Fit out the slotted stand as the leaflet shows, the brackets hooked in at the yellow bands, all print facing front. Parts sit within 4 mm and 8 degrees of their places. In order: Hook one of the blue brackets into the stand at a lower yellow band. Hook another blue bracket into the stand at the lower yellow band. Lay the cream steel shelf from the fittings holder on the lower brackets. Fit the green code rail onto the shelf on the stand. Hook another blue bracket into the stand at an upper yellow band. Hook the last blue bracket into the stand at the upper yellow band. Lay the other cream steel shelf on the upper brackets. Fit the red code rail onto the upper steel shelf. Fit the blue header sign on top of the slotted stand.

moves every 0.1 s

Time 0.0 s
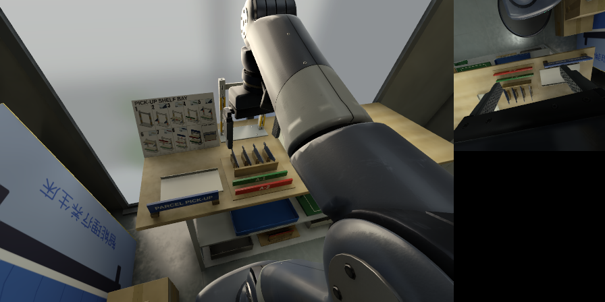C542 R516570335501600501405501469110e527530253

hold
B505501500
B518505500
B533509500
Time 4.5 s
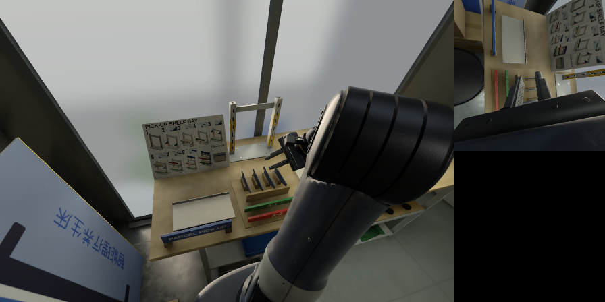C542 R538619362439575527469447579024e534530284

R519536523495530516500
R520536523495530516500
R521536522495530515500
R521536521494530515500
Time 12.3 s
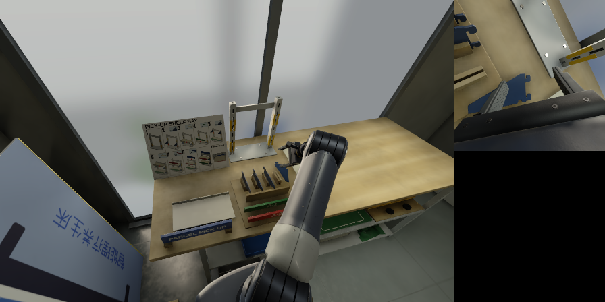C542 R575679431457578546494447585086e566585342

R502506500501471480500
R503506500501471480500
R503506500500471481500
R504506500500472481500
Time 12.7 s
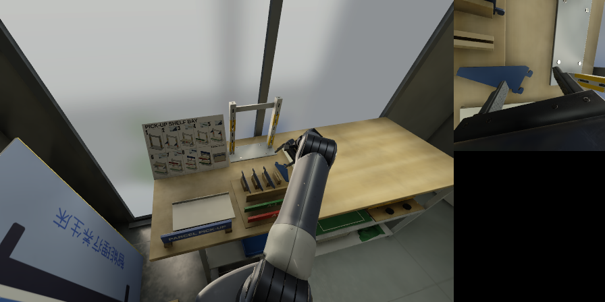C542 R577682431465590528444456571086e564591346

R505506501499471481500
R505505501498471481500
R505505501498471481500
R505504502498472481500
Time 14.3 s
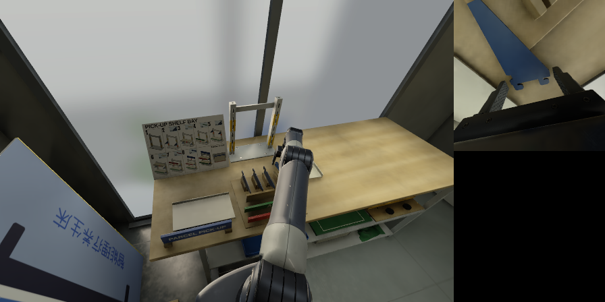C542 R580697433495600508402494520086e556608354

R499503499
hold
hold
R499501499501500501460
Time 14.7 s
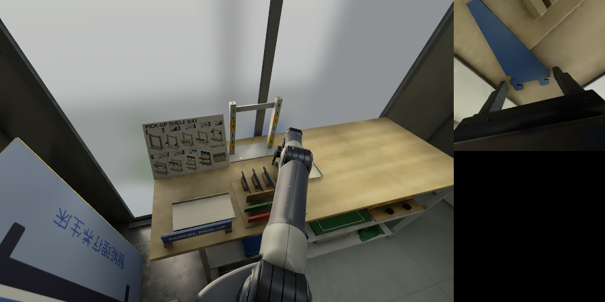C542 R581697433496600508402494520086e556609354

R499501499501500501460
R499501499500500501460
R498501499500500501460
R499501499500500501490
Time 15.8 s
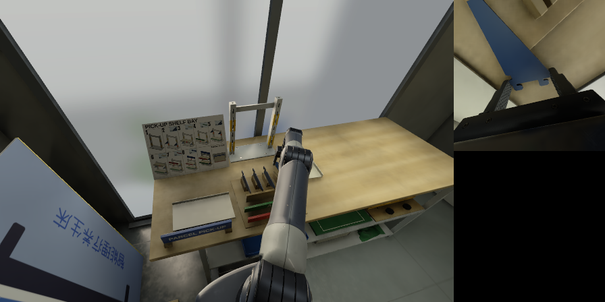C542 R581697433496600508402494520073e556609354

R499486499
R500482499
R500483499
R500489499
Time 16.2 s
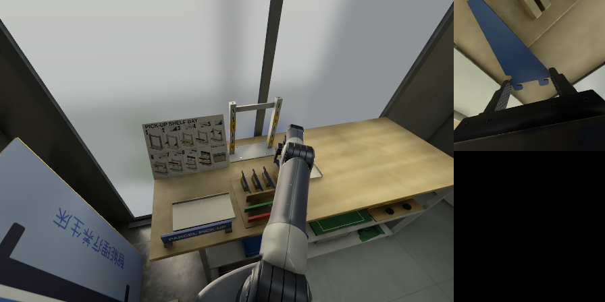C542 R580691433495600508402494520073e556604353

hold
hold
R507498485499501501500
R515497470498501501500
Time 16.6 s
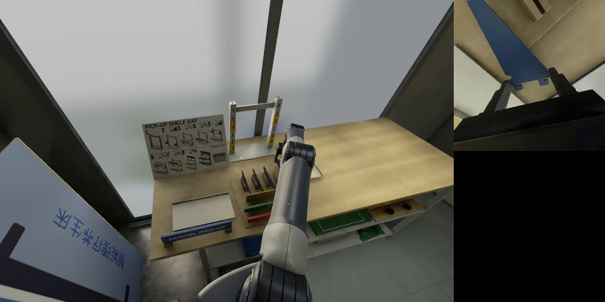C542 R582690430495600507402493521073e557601352

R521496461498502500500
R523498457498503500500
R524498454499503500500
R524497454500503499500
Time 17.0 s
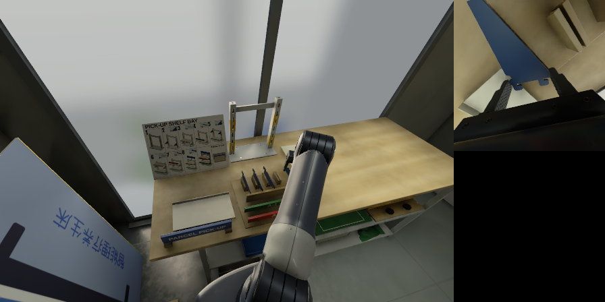C542 R591690413495600506403493525073e562586345

R523497455500503498500
R523497454500503498500
R523497454501503498500
R523497454501503498500
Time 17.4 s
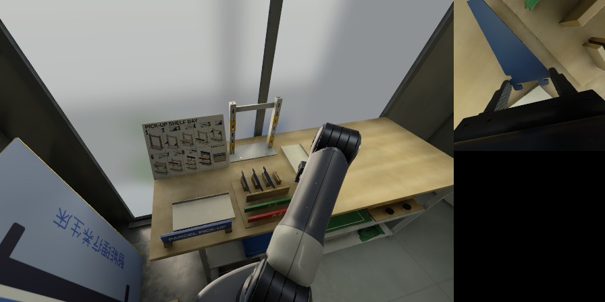C542 R601689393498600508404496529073e568575335

R523498455501503498500
R522499456502504497500
R521500458502504496500
R518501464502504497500
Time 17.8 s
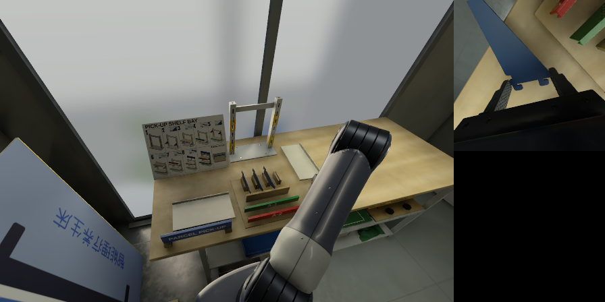C542 R611689374503599511406499534073e573567325

R511507477502503498500
R505511489
R501508496
hold
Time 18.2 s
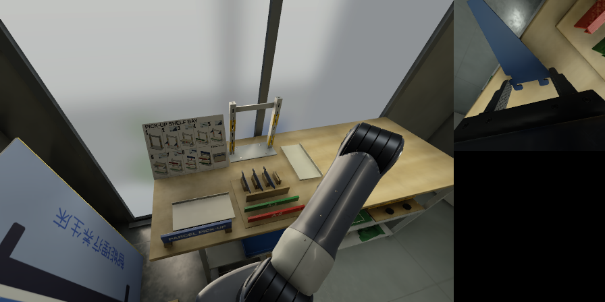C542 R614693367505599513407500536073e576567323

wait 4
R499499500
hold
R499499500
hold
hold
R499504499
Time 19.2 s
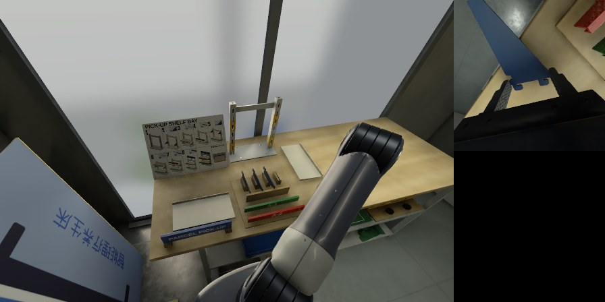C542 R614693367505599513407500536073e576567323

R499509499
R500510500500500499500
R500509500
R499505499
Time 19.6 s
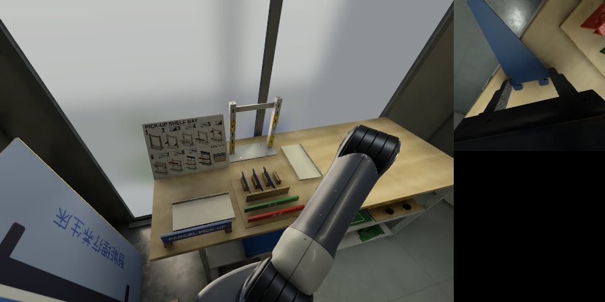C542 R614697367505599513407500536073e577570325

hold
hold
R500501499500500500519
hold
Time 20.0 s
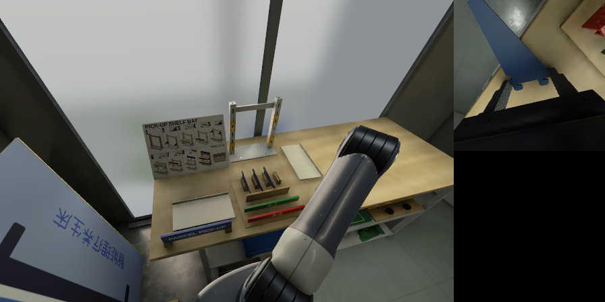C542 R614697367505599513407500536078e577570325

hold
hold
hold
hold
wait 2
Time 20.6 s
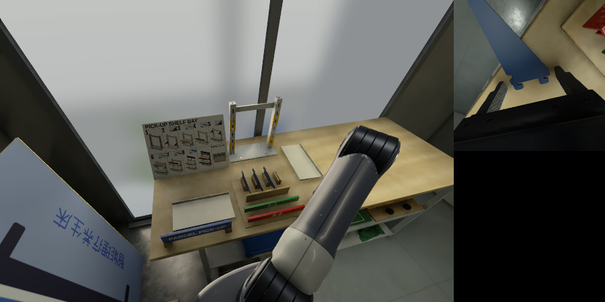C542 R614697367505599513407501536092e577570325

R498488498500500500460
R498476496500500500460
R502476494501497496460
R506484492501492492460
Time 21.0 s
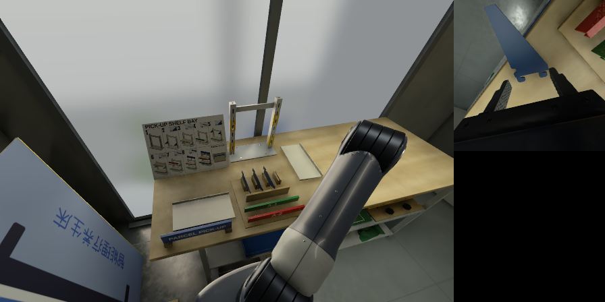C542 R615690365509599514406504533069e575564322

R512489489502486486460
R517492487504482480460
R518493486506479478464
R518492487506477478500
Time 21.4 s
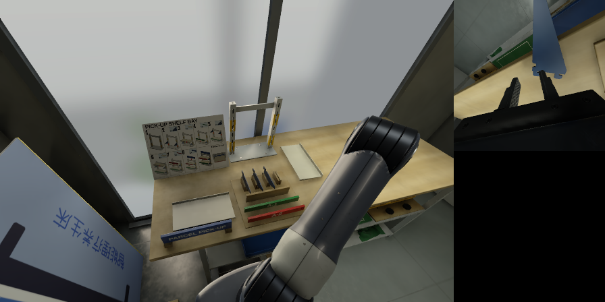C542 R622686360532591526405531506033e573559317

R518492486507476479500
R517494486509476480500
R517496485510475481500
R514499484511475481500
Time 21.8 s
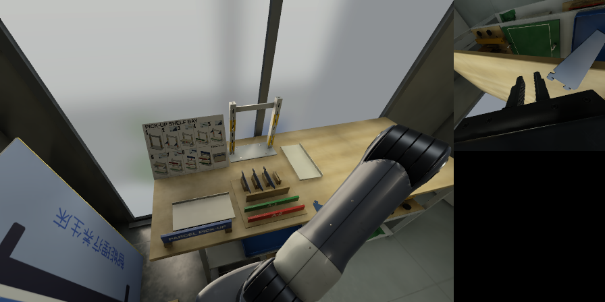C542 R629684354542575551422559479020e580559310

R508504486512475483500
R503508488513475485500
R497511490514474485500
R492513491515474486500
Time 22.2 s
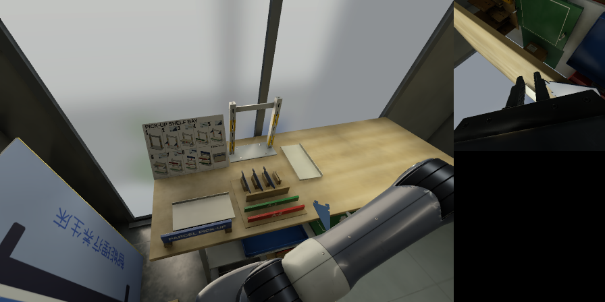C542 R629689348532553578449580467020e596572299

R488515491516475486500
R485515490517475486500
R482514491517475486500
R480512491518476487500
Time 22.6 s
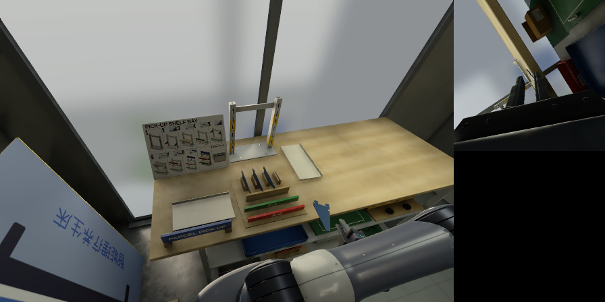C542 R622695344507527596480595475020e610593288

R479509492519478488500
R479507492519479488500
R482503495515483491500
R487500497510487494500
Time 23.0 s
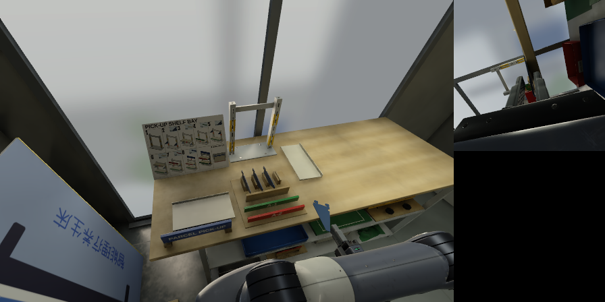C542 R614698341481503598499600496020e614611282

R493499498506493497500
hold
hold
R499500501
hold
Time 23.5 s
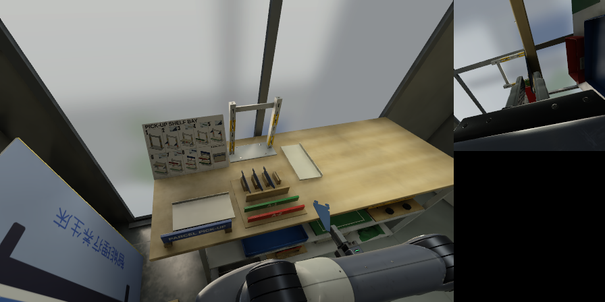C542 R613698341478500597501600500020e615614282

hold
hold
R499500501
hold
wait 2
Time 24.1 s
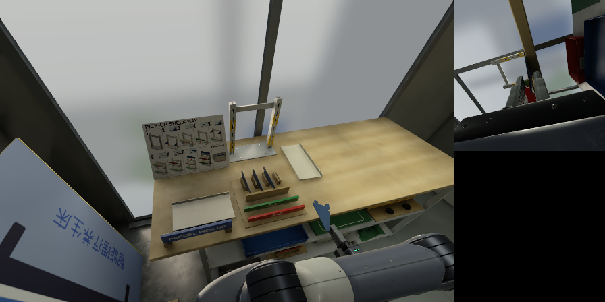C542 R613698341478500597501600500020e615614282

R497499510500498500500
R496499519499497500500
R495500521499498500500
R496500517500499500500
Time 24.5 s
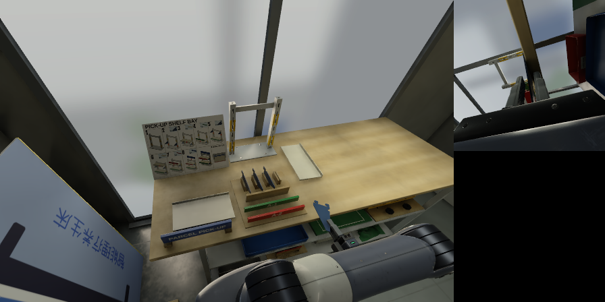C542 R612698348474501597501600499020e614614288

R496500512
R497500508
hold
R499499501
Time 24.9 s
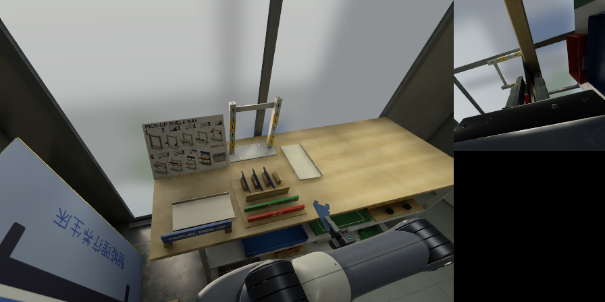C542 R611698351474501597501600499020e613614291

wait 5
R499500499
hold
hold
hold
R499499500500500500480
hold
hold
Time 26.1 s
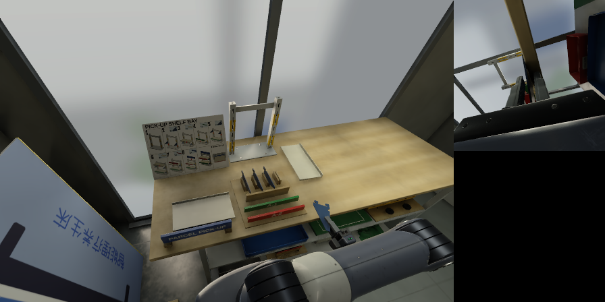C542 R611698351474501597501600499020e613614291

hold
hold
hold
hold
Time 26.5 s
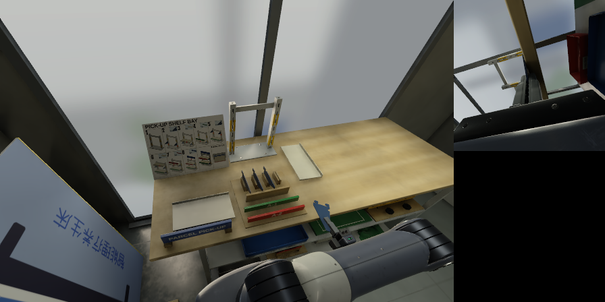C542 R611698351474500597501600500003e613614291

hold
hold
hold
R499486500
R499472502499501502500
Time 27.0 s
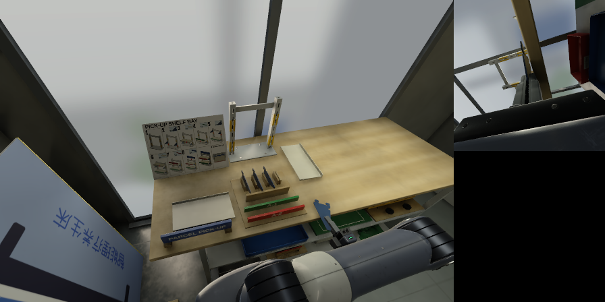C542 R611694351475501597500600499003e613612291

R499468508498505508500
R498472515496509515500
R497477520494512519500
R497481521494514522500
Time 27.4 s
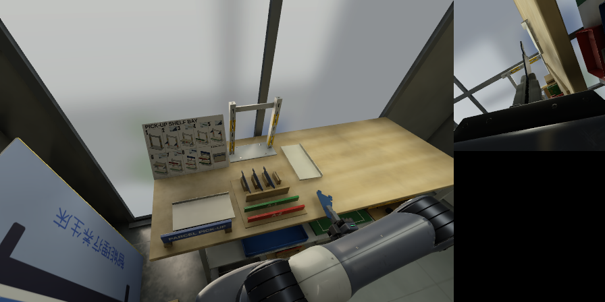C542 R611683358489504599476597493003e609598296

R497486520494514523500
R497489519493515523500
R498491517493515522500
R498492517494515523500
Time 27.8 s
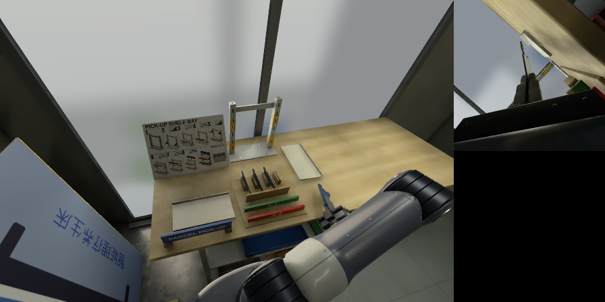C542 R610678367509514599442581494003e602587306

R497493517495516522500
R496494516495516522500
R496494517496516522500
R496494517497517522500
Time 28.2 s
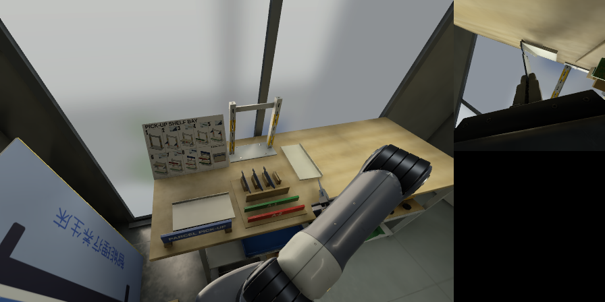C542 R609676374526526593418556507003e590577316

R495494517499518522500
R495494517500518521500
R494494517501518521500
R493494517502518522500
